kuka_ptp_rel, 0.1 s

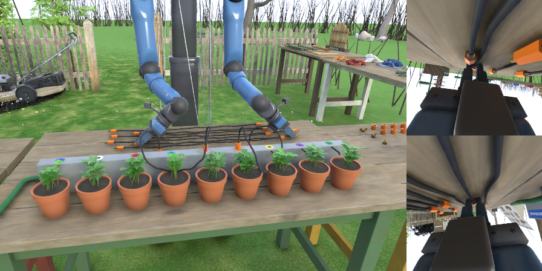R joints -20 3 78 -45 -99 -69, 419 -255 18, 0 -74 -67, 100 -1 0, 12. L joints 6 1 80 -49 -79 -88, 432 419 18, 1 75 -67, -100 1 0, 12. Torso joints 749. Base. Camera 1506 -200 518, -90 18 -40, 18 98 2

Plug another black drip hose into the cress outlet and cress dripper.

R: PTP_REL {A1 0.74, A2 0.39, A3 1.60, A4 0.46, A5 -0.27, A6 -0.70}
R: GRIP(0.3)
L: PTP_REL {A1 0.12, A2 0.88, A3 1.03, A4 1.23, A5 -1.21, A6 -0.23}
L: GRIP(0.4)
